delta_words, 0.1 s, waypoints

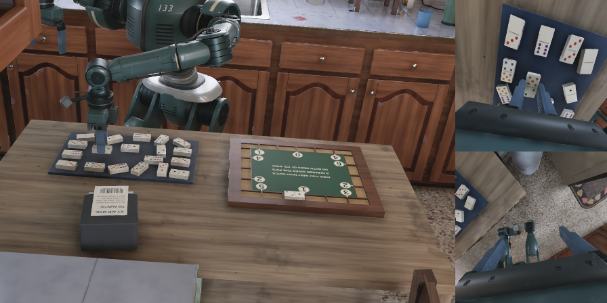R -505 585 1593, 0 100 0, -88 0 48, 110. L -287 746 1289, 0 100 0, -1 0 100, 24. Base. Camera 1647, 3 50 87, 100 -7 0

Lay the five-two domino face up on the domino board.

R up 1 L right 58 up 18 near 17 cw 1 close 9 B500500500
